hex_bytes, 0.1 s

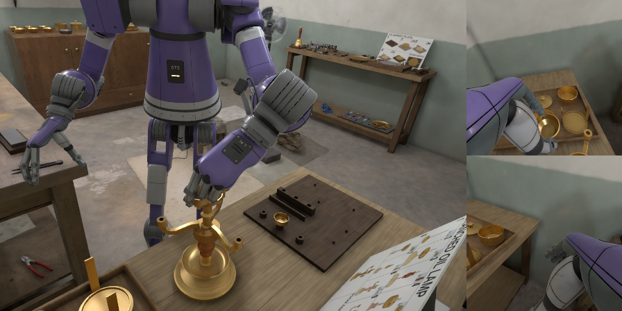R -413 439 654, 33 91 -27, -63 0 -77, 96, tips 15 -12 123, 21 106 124, 4 106 125, -13 107 122. L -36 323 436, -33 91 23, 56 0 83, 22, tips 15 -21 124, 15 -72 126, 6 -44 63, -11 -43 56. Base. Camera 1365, 3 49 87, 100 -7 0

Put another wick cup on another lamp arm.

80080080080080080000080080080080080080080080080080080080084C7A58807BC8008A9EE9800800800800800800800800800800800800800800800
